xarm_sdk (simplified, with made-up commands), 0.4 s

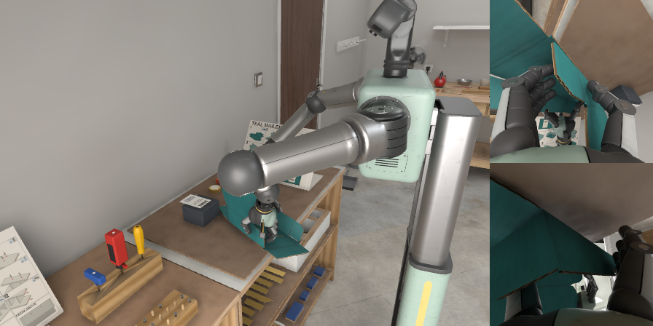R 477 -89 865, -16 69 -70, -98 -21 1, 126, tips 0 -81 143, 23 78 144, 0 78 144, -23 78 144. L 432 97 930, 24 -32 -92, 95 27 16, 50, tips 0 35 145, 23 -33 147, 0 -33 147, -23 -33 147. Base. Camera 86 1073 1654, 34 -85 -40, -93 -36 -3
right.set_servo_cartesian([476.6, -89.3, 865.0, 179.4, 45.2, -78.2])
right.set_gripper_position(850)
right.move_thumb(0.0, -80.7, 143.1)
right.move_index(23.0, 77.7, 144.2)
right.move_middle(0.0, 78.4, 144.0)
right.move_ring(-23.0, 77.6, 144.1)
left.set_servo_cartesian([431.7, 97.1, 929.6, 170.2, 21.6, 102.3])
left.set_gripper_position(339)
left.move_thumb(0.0, 34.9, 145.0)
left.move_index(23.0, -33.1, 146.5)
left.move_middle(0.0, -33.1, 146.6)
left.move_ring(-23.0, -32.9, 146.8)
base.move(0.0, 0.0, 0.0)

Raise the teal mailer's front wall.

right.set_servo_cartesian([458.2, -108.5, 909.4, 179.2, 45.2, -78.1])
right.set_gripper_position(770)
right.move_thumb(0.0, -67.0, 144.6)
right.move_index(23.0, 64.8, 146.6)
right.move_middle(0.0, 64.2, 146.8)
right.move_ring(-23.0, 65.2, 146.5)
left.set_servo_cartesian([429.5, 113.1, 903.5, 170.1, 21.6, 102.3])
left.set_gripper_position(338)
left.move_thumb(0.0, 34.3, 144.9)
left.move_index(23.0, -33.4, 146.5)
left.move_middle(0.0, -33.3, 146.9)
left.move_ring(-23.0, -33.2, 146.8)
base.move(0.0, -0.1, 0.0)
